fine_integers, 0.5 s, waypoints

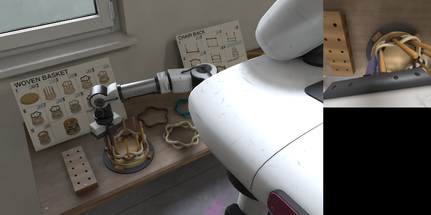R 738 229 72, 0 0 -100, 27 -96 0, 6. Base. Camera -59 389 813, 72 -36 -59, -47 -88 -5
73768,22894,7244,-31123,-4224,22,587,0,0,0

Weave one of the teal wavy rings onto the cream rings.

73772,22903,8875,-31127,-4217,11,2300,1,0,0
